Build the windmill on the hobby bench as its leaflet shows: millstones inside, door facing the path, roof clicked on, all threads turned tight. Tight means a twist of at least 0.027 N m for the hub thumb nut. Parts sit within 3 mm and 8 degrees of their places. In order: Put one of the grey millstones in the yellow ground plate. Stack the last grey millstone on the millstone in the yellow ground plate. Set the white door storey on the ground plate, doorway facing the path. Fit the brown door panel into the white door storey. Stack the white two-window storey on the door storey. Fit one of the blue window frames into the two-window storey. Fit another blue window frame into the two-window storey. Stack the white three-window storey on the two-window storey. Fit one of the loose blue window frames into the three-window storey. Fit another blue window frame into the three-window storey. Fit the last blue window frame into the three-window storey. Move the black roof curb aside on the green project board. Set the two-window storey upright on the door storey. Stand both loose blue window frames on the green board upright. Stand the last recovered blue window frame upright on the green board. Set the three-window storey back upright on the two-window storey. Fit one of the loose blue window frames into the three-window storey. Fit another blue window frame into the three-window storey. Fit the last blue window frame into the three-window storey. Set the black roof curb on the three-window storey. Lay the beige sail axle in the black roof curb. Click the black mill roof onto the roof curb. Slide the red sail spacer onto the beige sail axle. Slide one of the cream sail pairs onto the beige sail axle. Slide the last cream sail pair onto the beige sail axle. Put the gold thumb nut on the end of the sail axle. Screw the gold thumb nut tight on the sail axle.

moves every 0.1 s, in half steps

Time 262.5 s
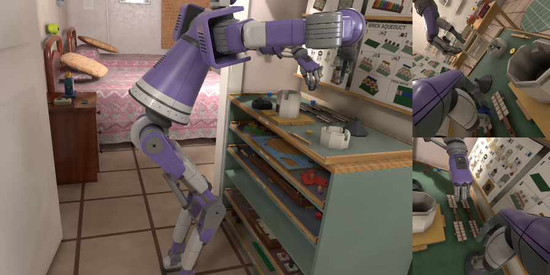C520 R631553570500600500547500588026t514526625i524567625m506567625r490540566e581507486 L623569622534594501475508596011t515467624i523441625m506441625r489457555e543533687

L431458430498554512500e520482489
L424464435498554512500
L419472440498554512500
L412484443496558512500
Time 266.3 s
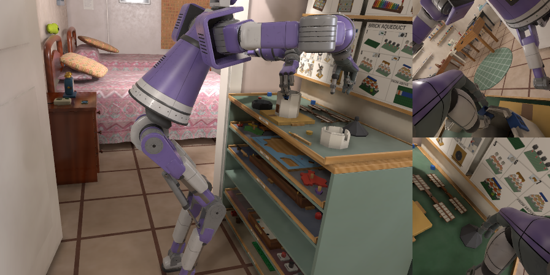C520 R629562556496600496586505551073t515503624i524591626m506591625r490540566e574510479 L592573600515597478548512587016t515470624i524439625m506438625r489457555e548539680

R489550441498560498500t500486499i500512499m500514500 L511462518498470486500i500494500r500501505e469474538
R487552441501562496500m500508500 L514472529496458473500r501502508
R487552445501562496500i500504499 L514482537494456464500r501502506
R484552447503562494500 L513488545490454460500r501501505
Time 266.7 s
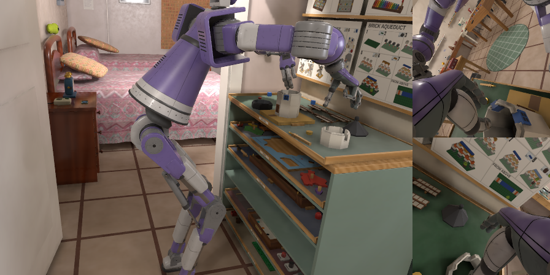C520 R627572544497600498600503509096t515490624i524603625m506604625r490540566e570514475 L595567606536592483525508596025t515474624i524433625m506433625r490459562e538535690

R486556451503558494500 L511494546486456459500r500500503
R488560464503550496500e506510503 L508496552482454461500
R493554479500536498500 L505498556477454466500
R497534491500520498500 L504500563473452477500r500500501
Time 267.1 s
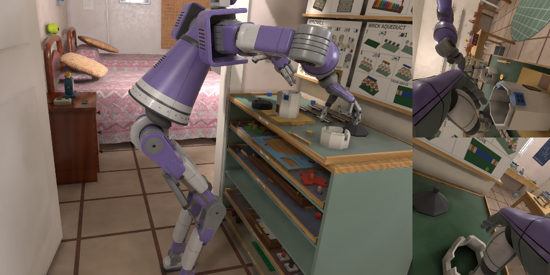C520 R624584536500600500597500474096t515489624i524604624m506605625r490540566e570517475 L598565616564576490496517598026t515474624i524433625m506433625r490459565e519537699

L503500567469452491500
L507500566470452509500
L512502563471456526500
L517502559475460538500
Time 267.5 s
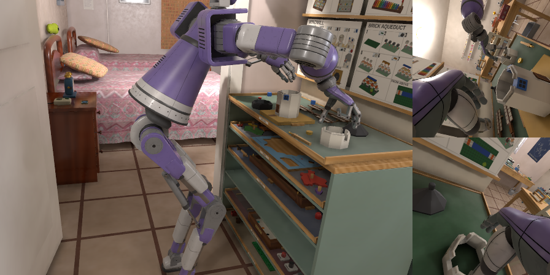C520 R624585536500600500596500471096t515489624i524604624m506605625r490540566e571517475 L599565630563578495463535586026t515474624i524433625m506433625r490460566e506539702

L519504554480464545500
L523502544486466548500
L526504539490468551500
L530504537493468554500e563486488
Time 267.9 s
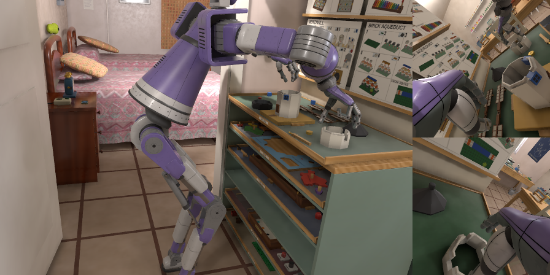C520 R624585536500600500596500471096t515489624i524604624m506605625r490540566e571517475 L603567640533594498432526569026t515474624i524433625m506433625r490460566e512537702

L531504534496468550500
L530504527497466542500
L525504518501470533500
L514502511501480518500
